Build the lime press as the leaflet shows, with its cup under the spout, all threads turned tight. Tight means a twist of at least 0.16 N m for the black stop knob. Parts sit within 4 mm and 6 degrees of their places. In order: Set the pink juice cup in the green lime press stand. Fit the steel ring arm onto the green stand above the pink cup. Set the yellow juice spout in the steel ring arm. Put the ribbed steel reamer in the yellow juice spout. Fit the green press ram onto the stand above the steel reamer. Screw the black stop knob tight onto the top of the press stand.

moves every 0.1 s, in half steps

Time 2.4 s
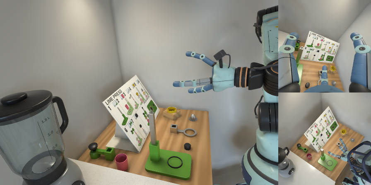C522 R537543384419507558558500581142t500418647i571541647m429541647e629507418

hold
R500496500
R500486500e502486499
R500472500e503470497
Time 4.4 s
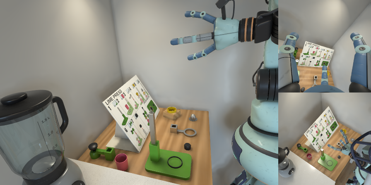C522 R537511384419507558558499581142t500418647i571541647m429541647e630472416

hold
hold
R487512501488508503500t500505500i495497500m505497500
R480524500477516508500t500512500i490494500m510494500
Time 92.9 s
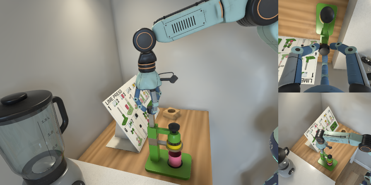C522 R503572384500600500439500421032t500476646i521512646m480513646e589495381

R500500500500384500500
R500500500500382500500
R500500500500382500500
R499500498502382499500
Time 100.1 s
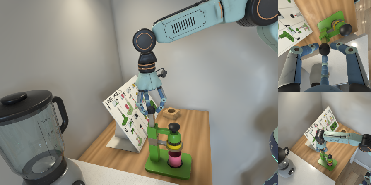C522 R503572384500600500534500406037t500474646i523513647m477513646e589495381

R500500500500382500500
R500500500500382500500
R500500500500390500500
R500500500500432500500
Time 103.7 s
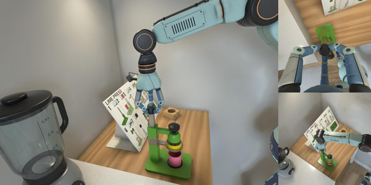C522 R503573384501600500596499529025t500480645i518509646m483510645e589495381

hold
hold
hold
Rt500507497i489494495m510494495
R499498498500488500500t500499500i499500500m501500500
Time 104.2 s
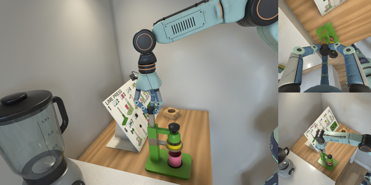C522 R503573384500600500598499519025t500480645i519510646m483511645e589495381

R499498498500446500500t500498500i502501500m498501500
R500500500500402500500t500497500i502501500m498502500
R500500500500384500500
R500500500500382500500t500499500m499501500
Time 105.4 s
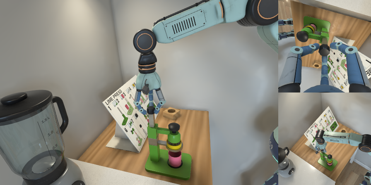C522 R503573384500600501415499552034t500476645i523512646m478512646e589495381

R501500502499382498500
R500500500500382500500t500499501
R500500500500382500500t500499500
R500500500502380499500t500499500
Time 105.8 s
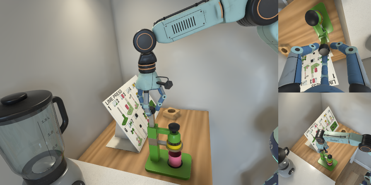C522 R503573384500600500406500466036t500474646i523513647m477513646e589495381

R500500500502382499500m500500501
R499500498500380500500
R500500500499382498500
R500500500502384499500
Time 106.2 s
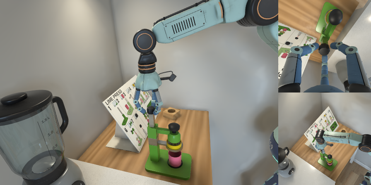C522 R503573384500600500468500405037t500474646i523513647m477513647e589495381

R500500500500380500500
R500500500500382500500
R500500500500382500500
R500500500502382499500
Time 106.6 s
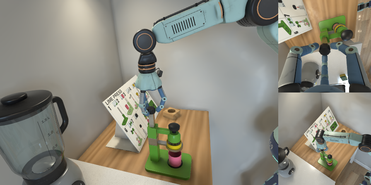C522 R503573384500600500554500416037t500474646i523513647m477513647e589495381

R500500500502382499500
R500500500500392500500
R500500500500432500500
R500500500500476500500
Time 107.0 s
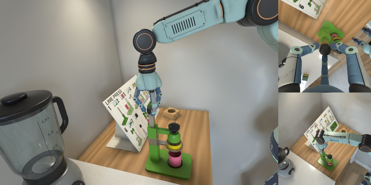C522 R503573384500600501596500474037t500474646i523513647m477513647e589495381

hold
hold
R500500500500504500500t500505500i496498500m505497500
R500500500500514500500
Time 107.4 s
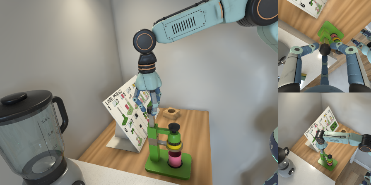C522 R503573384500600501597500475035t500475646i522513647m478513647e589495381

R500500500500552500500t500505500i495498500m505497499
R500500500500594500500t500501500i498499499
R500500500500614500500t500506498i491495496m509495496
R500500500500620500500t500512494i483491491m516490491
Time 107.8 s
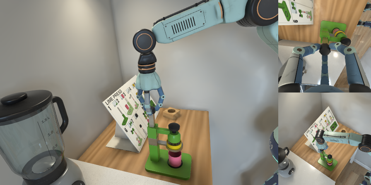C522 R503573384500600501566500424027t500478647i520510646m483511647e589495381

R500500500500618500500t500516492i478489488m520487488
R500500500500618500500m519488488
R502500499501618502500
R502500499501620502500i480490489
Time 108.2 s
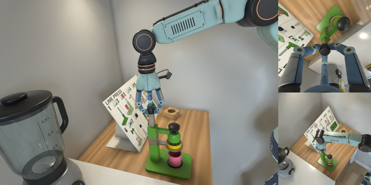C522 R503573384500600501482501402025t500480646i519510646m483510646e589495381

R501498497498618501500
R499498498498618501500
R501498497500620500500
R501498497500620500500
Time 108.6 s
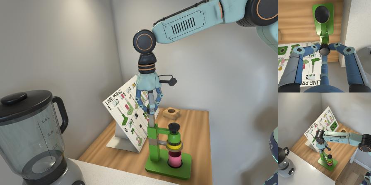C522 R503573384500600501412501453025t500479646i518510646m483509646e589495381

R499500498498616501500
R499500498499618503500
R500498496501618502500
R498498496500618500500
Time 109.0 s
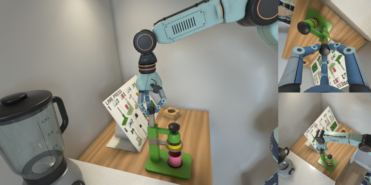C522 R503573384500600501408500539025t500480646i518510646m482509646e589495381

R498498496498618501500
R499498498501618502500
R499498498501620502500
R498498496499618503500
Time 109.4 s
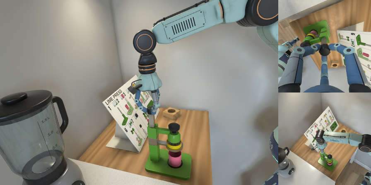C522 R503573384501600501473499596025t500480646i518511646m482509646e589495381

R497498499498618501500i483488490m521489488
R497498499500620500500
R497500499501618502500
R499500498501618502500
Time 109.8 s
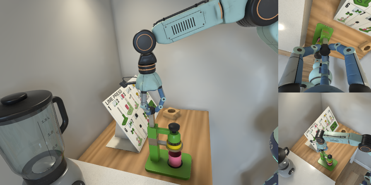C522 R503573384500600501558499581025t500480645i518510646m483510646e589495381

R497498499500618500500
R497498499500610500500
R498498501501570502500
R498498501501524502500
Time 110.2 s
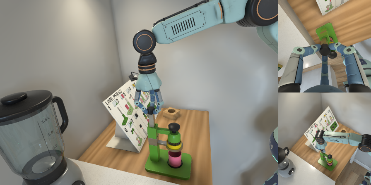C522 R503573384500600501598499521025t500480645i519510646m483510646e589495381

hold
R498498501500500500500i481489489m519488489
Rt500511495i485492492m515491492
R498498501500496500500t500504499i495497498m505497498
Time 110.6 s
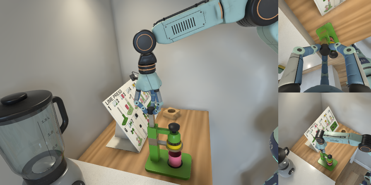C522 R503573384501600501598499519025t500480645i519510646m483510646e589495381

R500498500500486500500t500499500i501500500m499501500
R500500500500448500500t500497500i503501500m498502500
R500500500500406500500t500497500m498502500
R500500500500386500500
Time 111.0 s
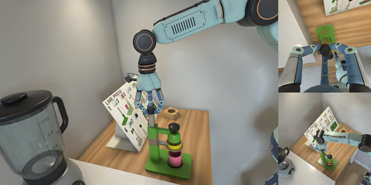C522 R503573384500600501584499554031t500477646i521512646m480512646e589495381

R500500500500384500500t500499500i501500500
R500500500500384500500
R500500500500384500500t500499500m498501500
R500500500499384498500i500501500
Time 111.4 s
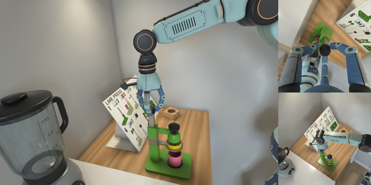C522 R503573384500600500512500599033t500476646i522512646m479513647e589495381

R500500500501384497500t500499500
R498500501500384500500t500499500i501501500m499500500
R500500500500384500500t500499500
R500500500500384500500
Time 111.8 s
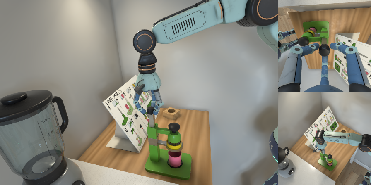C522 R503573384500600501431500573036t500475646i523513646m478513646e589495381

R500500500500384500500t500499500
R500500500499384498500
R500500500501384497500
R500500500500384500500
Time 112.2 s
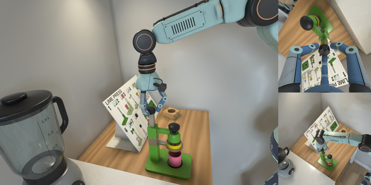C522 R503573384501600500400501493036t500474646i523513646m478513647e589496381

R500500500500386500500
R500500500500384500500
R500500500500384500500
R500500500502382499500
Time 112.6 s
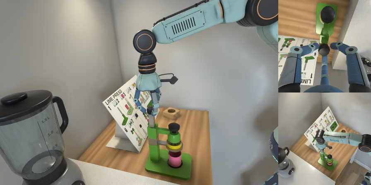C522 R503573384500600500441500419036t500474646i523513646m478513647e589495381

R500500500502384499500
R500500500500384500500
R500500500500384500500
R500500500500384500500
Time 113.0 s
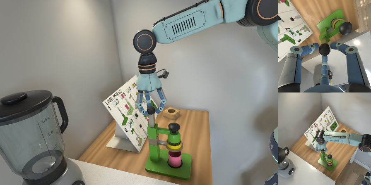C522 R503573384500600500525500403036t500474646i523513646m478513647e589495381

R500500500502384499500
R500500500502384499500
R500500500499392498500
R500500500499434498500
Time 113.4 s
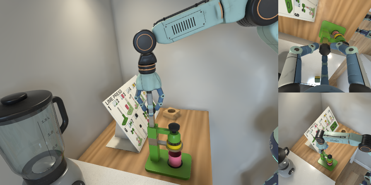C522 R503573384500600500590500456036t500474646i523513646m478513647e589496381

R500500500500476500500
hold
hold
R500500500500504500500t500504500i496498500m504497500
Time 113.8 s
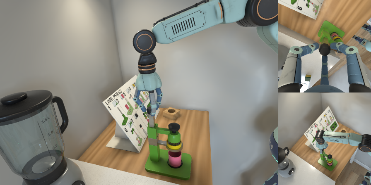C522 R503573384500600500594500465036t500474646i523513646m478513647e589495381

R500500500500512500500t500510500i491495500
R500500500500550500500m504498500
R500500500500590500500t500499500i500501500m504498500
R500502500500608500500i501501499m505498500
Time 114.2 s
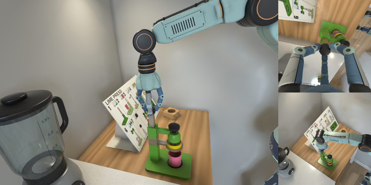C522 R503573384501600500575500434028t500479647i520511648m481511647e589496381

R500502500501612502500t500507497i491495496m506496497
R500500500501612502500t500518493i478488489m516489490
R500500500500610500500t500526488i469483481m525484482
R500500500500612500500t500527486i469482479m527483480
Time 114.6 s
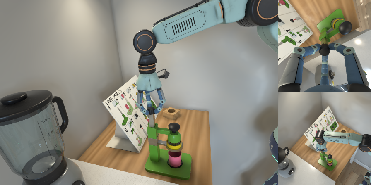C522 R503573384500600501501501400025t500480646i518511646m483510646e589495381

R499500498500612500500
R499500498498612501500
R499500498499610503500t500525487i471481480
R499500498501610502500
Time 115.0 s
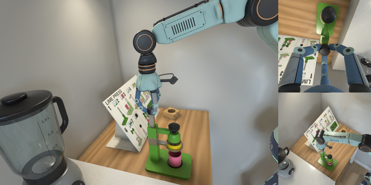C522 R503573384500600501426500432024t500480646i517511646m483510646e589495381

R499500498500608500500
R499500498498588501500
R499500498498564501500
R499500498500556500500
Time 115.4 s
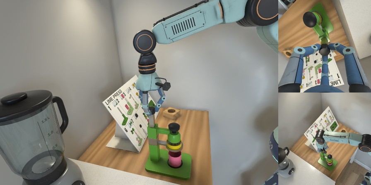C522 R503573384500600500400500492024t500480646i519509646m484511646e589495381

R498500496500552500500m526481481
R498500496501538502500
R498500496501524502500t500526486i468485479m524479481
R499500494500520500500
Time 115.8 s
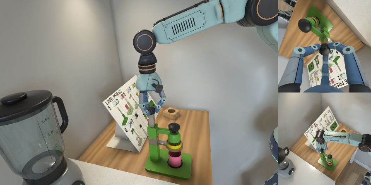C522 R503573385500600501402500521024t500480646i520508647m485512646e589495381

R497500495500518500500
R499500498500498500500m522478481
hold
Ri466487479m521477481
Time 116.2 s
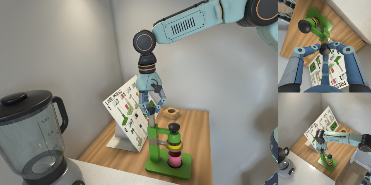C522 R503573385501600501403501523025t500480646i520508647m486512646e589496382

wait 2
Rt501522489i471487483m519479484
Rt500510496i487495495m509491495
Rt500499500i501500500m499500500
Rt500497500i502501500m498501500
Rt500496500i503502500m496502500
Rt500492500i506505500m491503500
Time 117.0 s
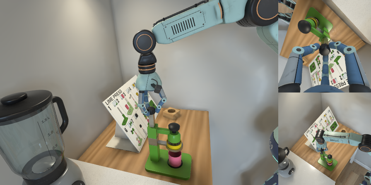C522 R503573384501600501403500523031t500476647i522509647m482514646e589496381

Ri505505500m490502500
Ri502504499m493501500
Rt500499499m498500500
Rt500501500
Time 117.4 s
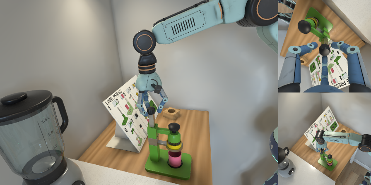C522 R503573384501600501403500523044t500470647i526514646m474515646e589496381

Ri500501500
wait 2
R503482501t500496499i503502500m497501500
R509466500t500484499i513508500m486507500
R522460499t500473500i523513500m477513500
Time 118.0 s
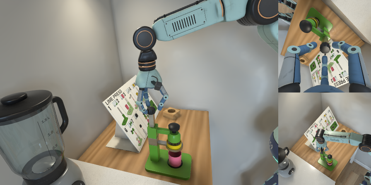C522 R504570384500600501403500523054t500465646i530517646m470517647e590494381

R536462497t500477500i520512500m479512500
R553468495t500487500
R566474494
R572478493i502501500
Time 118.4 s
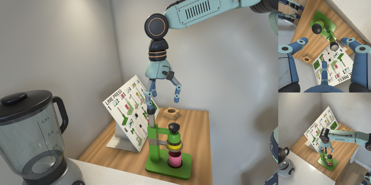C522 R515563384500600501403500523099t500442647i549529647m450529647e601485381

R570480494
R558482497
R541486499
R522494499
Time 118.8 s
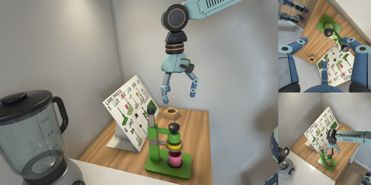C522 R527559383500600501403500523100t500442647i550529647m450529647e613478381

hold
hold
hold
hold
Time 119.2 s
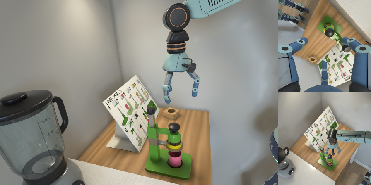C522 R528559383501600501403500523100t500442647i550529647m450529647e613477381

hold
hold
hold
hold
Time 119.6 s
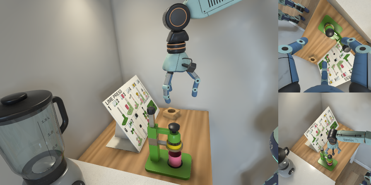C522 R528559383501600501403500523100t500442647i550529647m450529647e613477381

hold
hold
hold
hold
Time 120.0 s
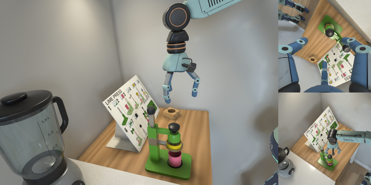C522 R528559383501600501403500523100t500442647i550529647m450529647e613477381

done
